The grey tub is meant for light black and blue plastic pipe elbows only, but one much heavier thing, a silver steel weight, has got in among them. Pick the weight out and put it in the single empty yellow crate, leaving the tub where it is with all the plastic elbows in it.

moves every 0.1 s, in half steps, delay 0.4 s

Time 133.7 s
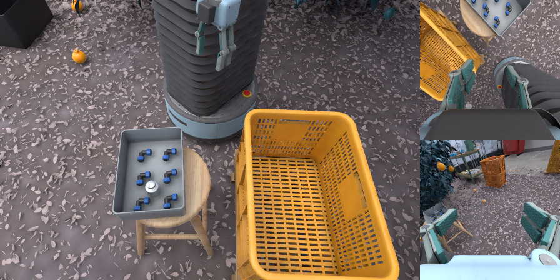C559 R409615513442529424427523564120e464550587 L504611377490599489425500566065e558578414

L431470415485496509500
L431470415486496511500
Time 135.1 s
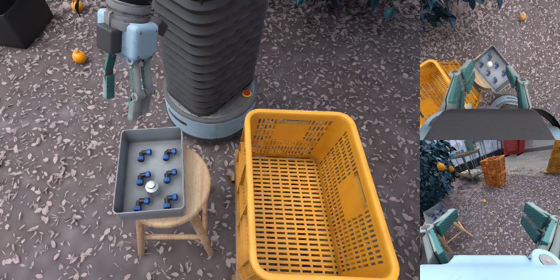C559 R409615513442529424427523564120e464550586 L464594327476591466418500557065e512559393

R500516500e500516500 L500516500e502520502
R500524500e498524500 L500524500e500528502
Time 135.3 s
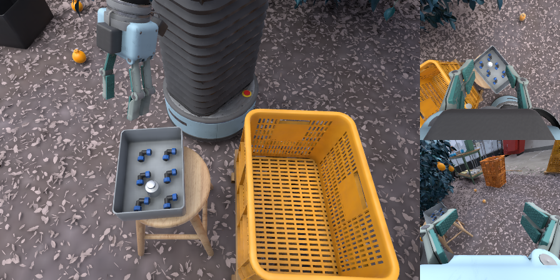C559 R409615513442529424427523564120e464550586 L464594327476591465418500557065e512559393

R500532500e500532500 L500532500e500534502
R500540500e500540500 L500540500e500542502
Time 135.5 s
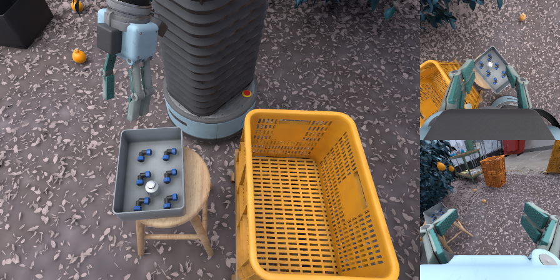C559 R409615513442529424427523564120e464550586 L464595327476591465418500557065e512559393

R500546500e502546500 L500546500e502546502
R500550500e504550497 L500550500e502548502
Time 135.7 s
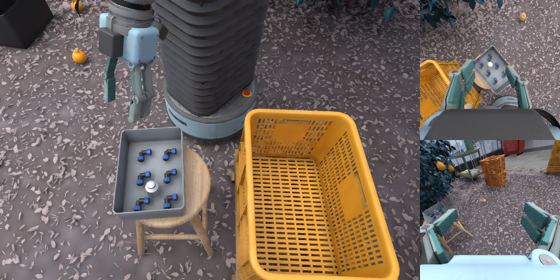C559 R409617513442529424427523564120e464552586 L464597327476591465418500557065e512561393

R500552500e503550495 L500552500e503548504
R500548500e502546498 L500548500e502546502
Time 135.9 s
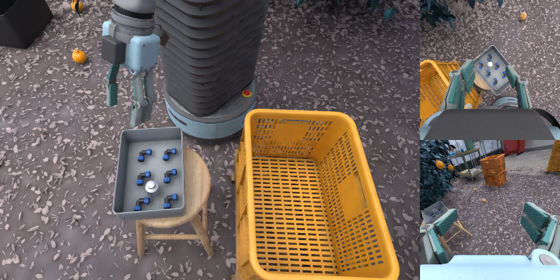C559 R409621513442529424427523564120e464555586 L464601327476591465418500557065e512564393

R500544500e500542500 L500544500e502546502
R500542500e500542502 L500542500e502546502
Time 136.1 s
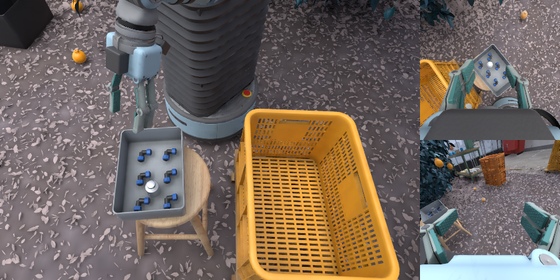C559 R409626513442529424427523564120e464560586 L464606327476591465418500557065e512569393

R502542502e500542500 L500540500e500544502
R502544502e500544500 L500544500e502546502
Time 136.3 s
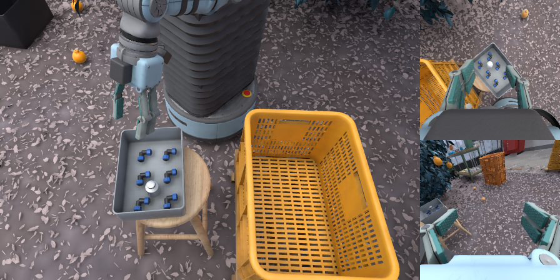C559 R409632513442529424427523564120e465566586 L464612327476591465418500557065e512574394

R500544500e500544500 L500544500e502546502
R500546500e500546498 L500546500e502546502
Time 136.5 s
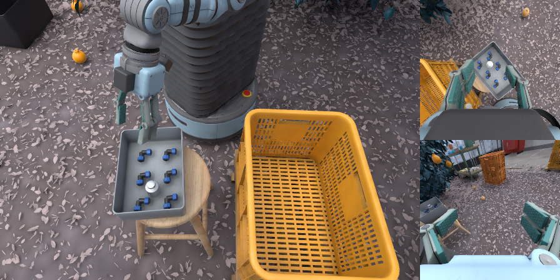C559 R409636513442529424427523564120e465571586 L464617327476591465418500557065e512579394

R500544500e500544500 L500542500e500544502
R500544500e500544500 L500542500e500544502
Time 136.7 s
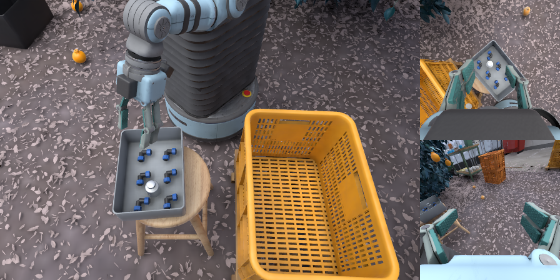C559 R409641513442529424427523564120e465575586 L464621327476591465418500557065e512584394

R500542500e498542500 L500542500e500544500
R500544500e500544500 L500544500e502546502
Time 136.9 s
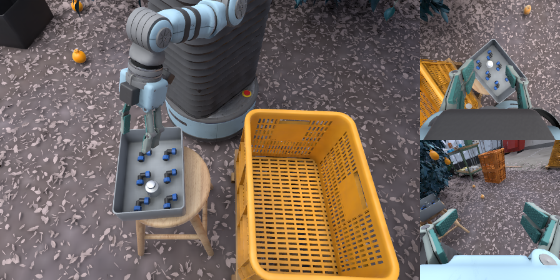C559 R409646513442529424427523564120e465580586 L464626327476591465418500557065e512588394

R500544500e500544500 L500542500e502546500
R500544500e500544500 L500544500e502546502
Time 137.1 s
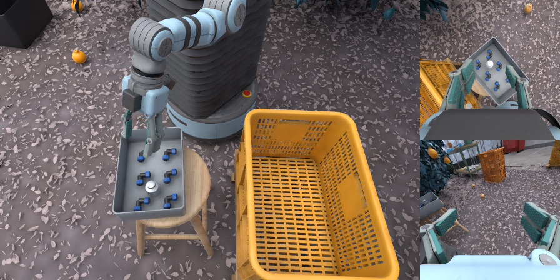C559 R409651513442529424427523564120e465585586 L464631327476591465418500557065e512593394

R500544500e500544500 L500544500e502546502
R500548500e500546500 L500548500e502548502
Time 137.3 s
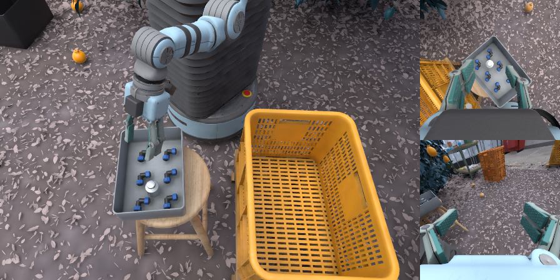C559 R409655513442529424427523564120e465589586 L464635327476591465418500557065e512598394

R500546500e500546500 L500546500e500548500
R500544500e498544500 L500544500e500546500
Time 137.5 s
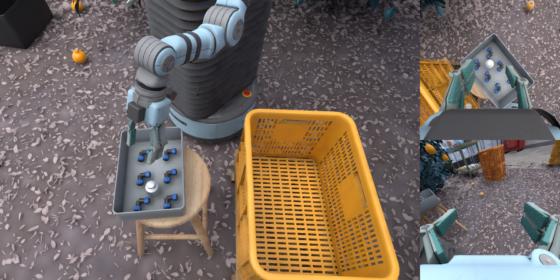C559 R409660513442529424427523564120e465594586 L464640327476591465418500557065e512602394

R500544500e500544500 L500544500e502546502
R500546500e502544500 L500544500e502546502
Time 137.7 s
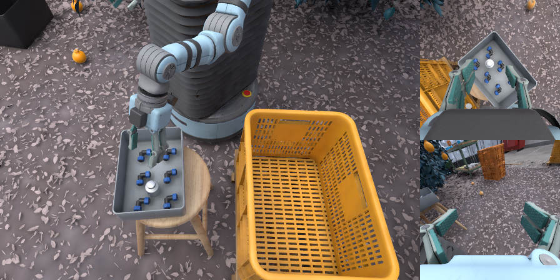C559 R409665513442529424427523564120e465599586 L464645327476591465418500557065e512607394

R500544500e500544500 L500544500e502546502
R500544500e500544500 L500546500e502546500
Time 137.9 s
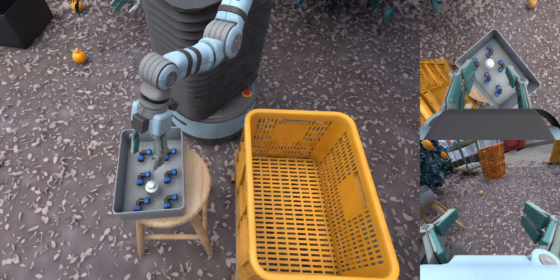C559 R409670513442529424427523564120e465604586 L464650327476591465418500557065e512612394

R500542500e500542500 L500542500e500544500
R500540500e500540500 L500540500e502542500
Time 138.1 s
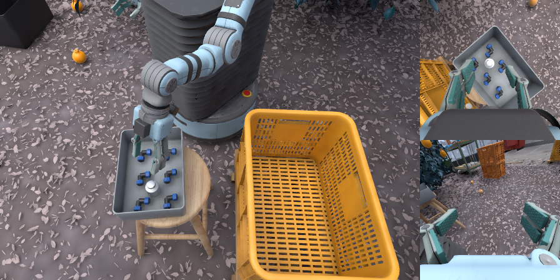C559 R409675513442529424427523564120e465609586 L464655327476591465418500557065e512617394

R500538502e498538502 L500538500e502542500
R500534502e497534505 L500534500e500542500
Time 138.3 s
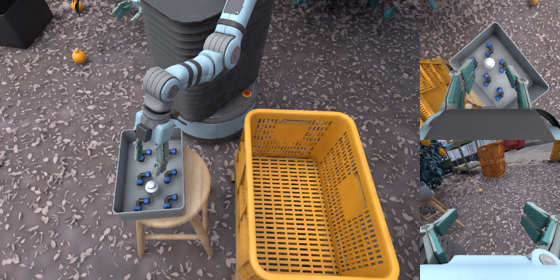C559 R409679513442529424427523564120e465613586 L464659327476591465418500557065e512622394

R500530500e495530505 L500528500e500538498
R500520498e496522503 L500520500e500526500
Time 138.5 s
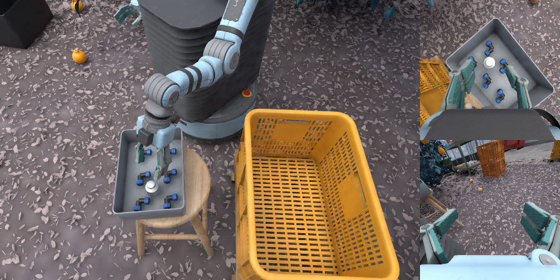C559 R409684513442529424427523564120e465618586 L464664327476591465418500557065e512626394

R500512500e500512500 L500512500e502514500
hold
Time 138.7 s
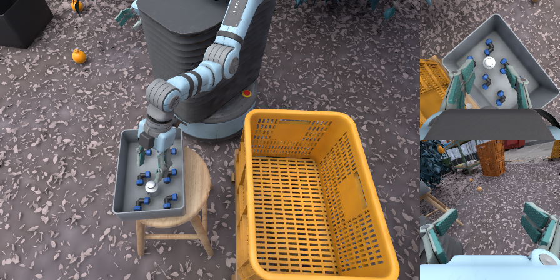C559 R409688513442529424427523564120e464622586 L464668327476591465418500557065e512631394

hold
L497516493498496500500
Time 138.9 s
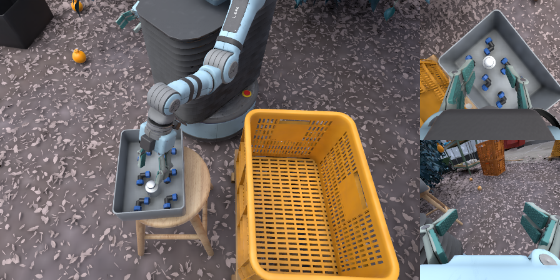C559 R409691513442529424427523564120e464625586 L464671327476591465418500557065e512635393

L493534485498490500500
L492550479500486500500
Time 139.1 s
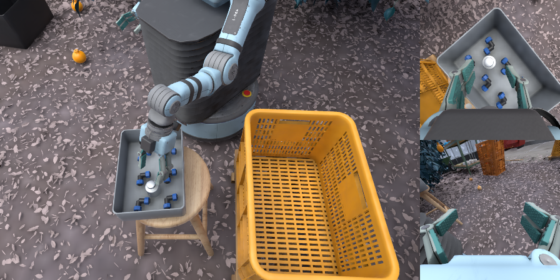C559 R409691513442529424427523564120e463627587 L464671327476591465418500557065e512636393

L490556480500486502500
L493554487498490502500
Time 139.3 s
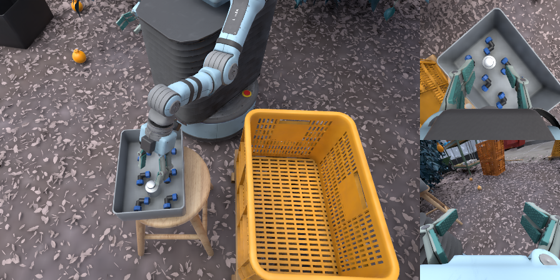C559 R409691513442529424427523564120e463627587 L464672327476591465418500557065e512636393

L497542494498494500500
L500534498
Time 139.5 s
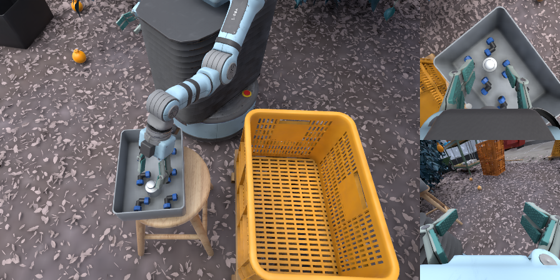C559 R409691513442529424427523564120e464627587 L463676325478590464415500553065e511636394

L498526498
L498514500
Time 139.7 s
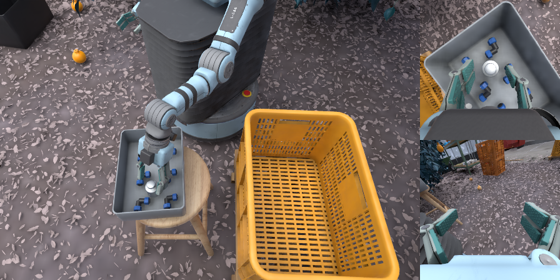C559 R409691513442529424427523564120e464627587 L462682323479591463413499549065e509634393

hold
hold
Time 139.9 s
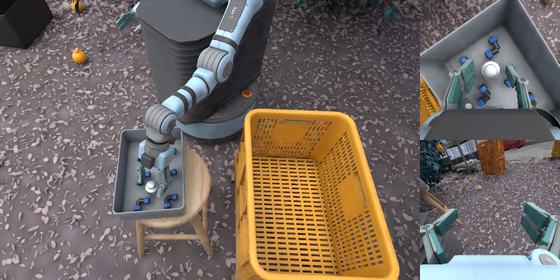C559 R409691513442529424427523564120e464627587 L462686322480590463412500548065e508634393

L500500500500500500460
L500500500500500500460
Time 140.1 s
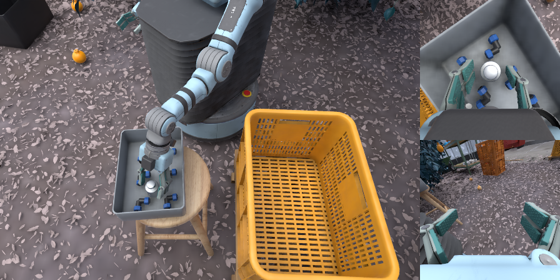C559 R409691513442529424427523564120e464627587 L462689322480590463412500547065e507633393

L500500500500500500460
L500500500500500500460
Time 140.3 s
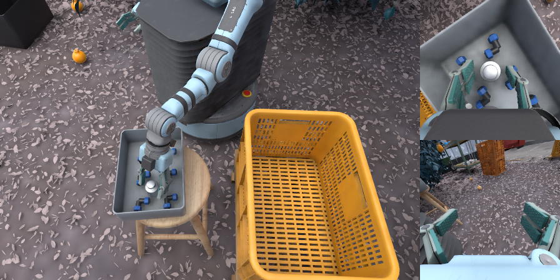C559 R409691513442529424427523564120e464627587 L462689322480590462412500547065e507634394

L502500500500500500490
L502500500500500500490
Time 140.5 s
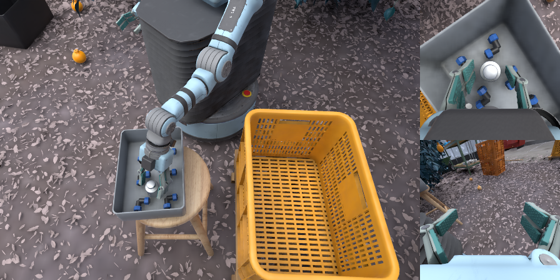C559 R409692513442529424427523564120e464627587 L462689322480590462412500547058e507634394

L502500500500500500490
hold
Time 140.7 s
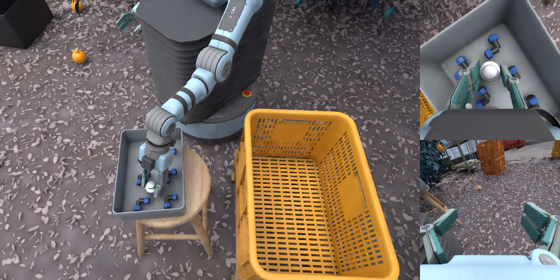C559 R409692513442529424427523564120e464627587 L462689322480590462412500547041e507633394

L500500500
hold
hold
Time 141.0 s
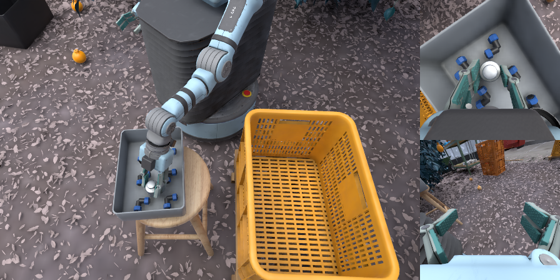C559 R409692513442529424427523564120e464627587 L462689322480590462412500548041e508634394

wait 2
L500478500500496500500
L504452499500492502500
L516422497500488502500
L532404496500484502500
L552406494500482500500
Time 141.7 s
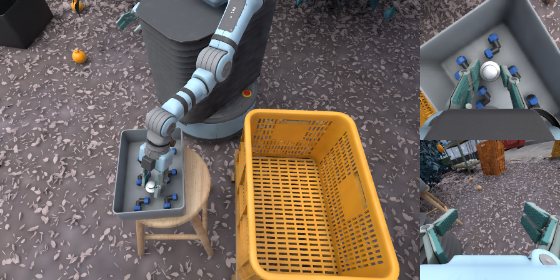C559 R409692513442529424427523564120e464627587 L462689322480590463412500547041e507634394

L570418493500482500500
L584430490500482498500
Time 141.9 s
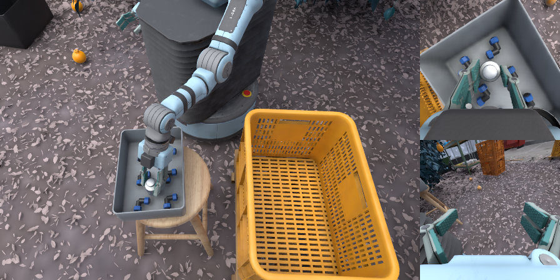C559 R409692513442529424427523564120e464627587 L462683322480590462410499544041e508634394

L593438488502482498500
L601448487502482498500
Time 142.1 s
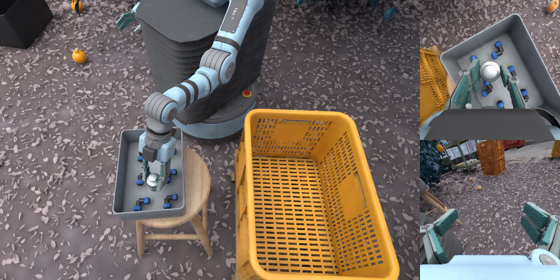C559 R409692513442529424427523564120e464627587 L466672322482590461408499539041e510634393

L605454486500484498500
L608462488500484498500
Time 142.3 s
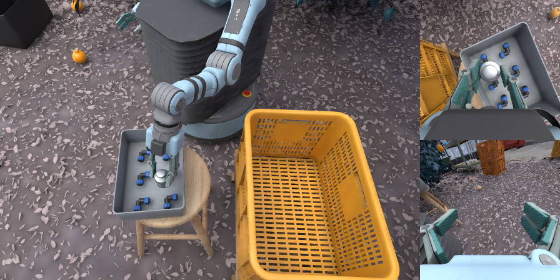C559 R409692513442529424427523564120e464627587 L474665321485590460405499533041e514634391

L610468489500482498500
L612474489500482500500
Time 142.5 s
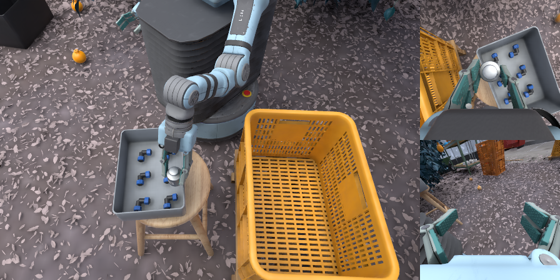C559 R409692513442529424427523564120e464627587 L484659320488591460404499527041e520634388

L612480491500482500500
L615490492502482498500
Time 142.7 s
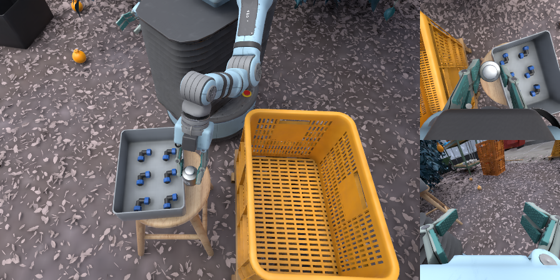C559 R409692513442529424427523564120e464627587 L495655319490591459402499522041e528633386

L613498493502482498500
R500500500 L613510495504482497500
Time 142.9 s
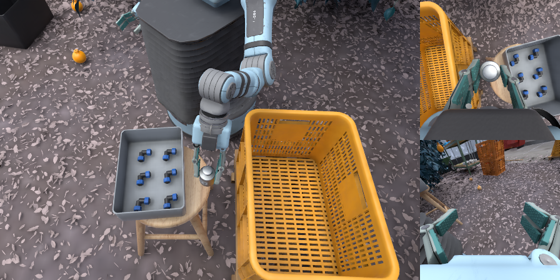C559 R409692513442529424427523564120e464627587 L506652317493591459401499515041e538631384

L609520498504482497500
L602536501506480497500
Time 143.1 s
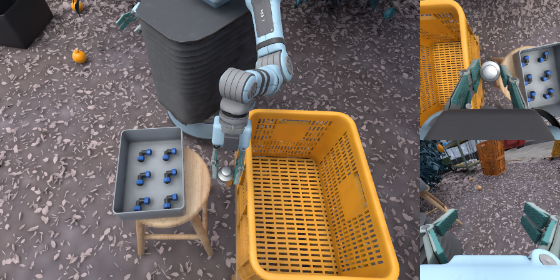C559 R409691513442529424427523564120e464627587 L518651316495591458400499509041e549628384

L591550505506480499500
L575564510508482499500
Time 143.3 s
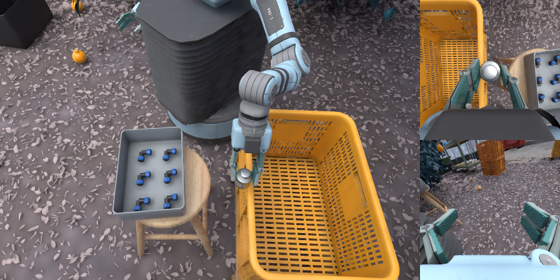C559 R409691513442529424427523564120e464627587 L530652315498591459400499503041e559625384

L558566515508486499500
L538554515506490499500
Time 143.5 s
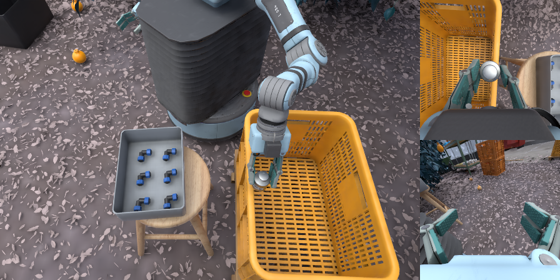C559 R409691513442529424427523564120e464627587 L541655315501592461400499496041e569620386

L523536512504494499500
L512518508502496500500
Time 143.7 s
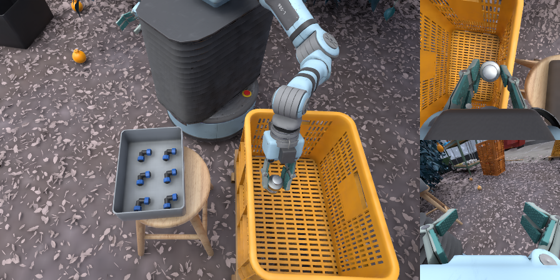C559 R409691513442529424427523564120e464627587 L550662315504593463401499489041e575617389

hold
hold
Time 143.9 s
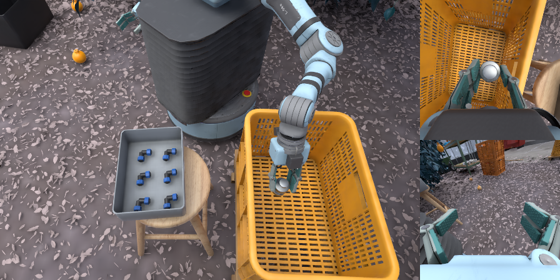C559 R409691513442529424427523564120e464627587 L556669317505594466401500485041e578616390

hold
hold
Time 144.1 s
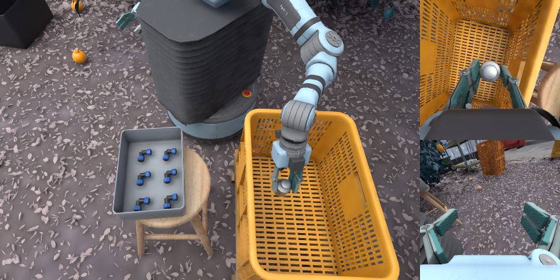C559 R409691513442529424427523564120e464627587 L558673317506594467401500483041e579617391

hold
hold
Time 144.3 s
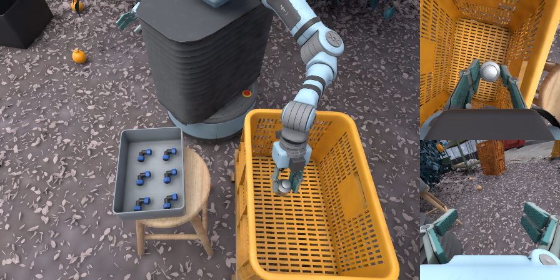C559 R409691513442529424427523564120e464627587 L558673318506594467402500482041e579617391

hold
L509514504502498500500
L518536511502496502500
L525562516504494501500
L526576521506492501500
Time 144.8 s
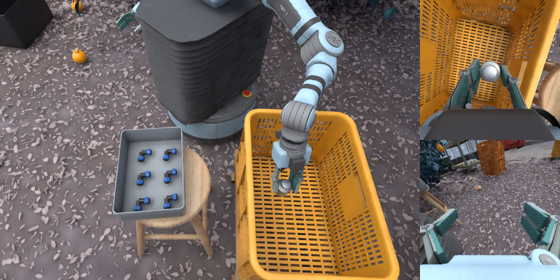C559 R409691513442529424427523564120e464627587 L558673318506594467402500482041e579617391

L521588525506490501500
L513594528506490501500
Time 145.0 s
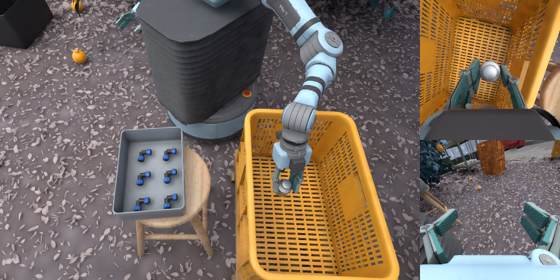C559 R409691513442529424427523564120e464627587 L559676318506595468402500481041e579618392

L504594530504490501500
L498594531504492501500
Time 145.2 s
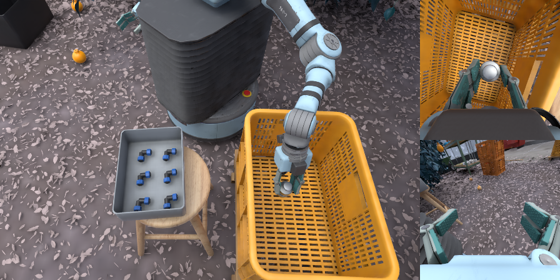C559 R409691513442529424427523564120e464627587 L562683320506595470402500479041e579620393

L492592532504492501500
L488594533502492502500
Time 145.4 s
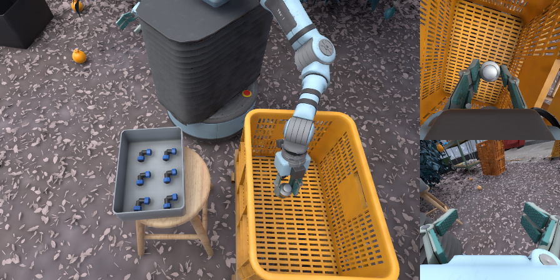C559 R409691513442529424427523564120e464627587 L564694322507596473403500476041e577625394

L484592532502492500500
L483586530502492500500
